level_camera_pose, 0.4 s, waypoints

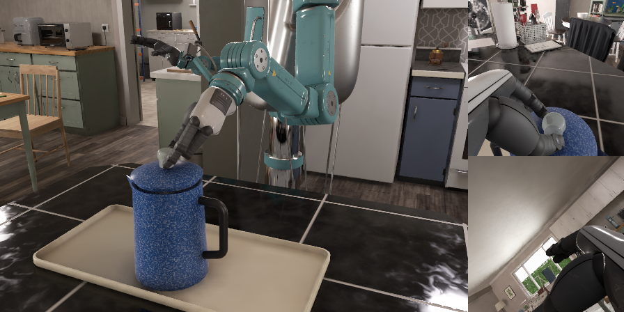R -313 140 1525, -63 -14 -76, -69 -35 63, 96, tips 15 -12 123, 21 106 124, 4 106 125. L -103 232 646, -65 75 -10, -14 0 99, 9, tips 15 -31 124, 15 -64 125, 7 -45 63. Base. Camera 448, 0 34 94, 100 0 0
R422535631437486424431465563096t500500500i500500500m500500500 L474558411435575490486500599009t500500500i500500500m500500500 B500500500

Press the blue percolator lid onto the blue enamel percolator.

L474561411435575490486500599000t501487496i502514496m500501501
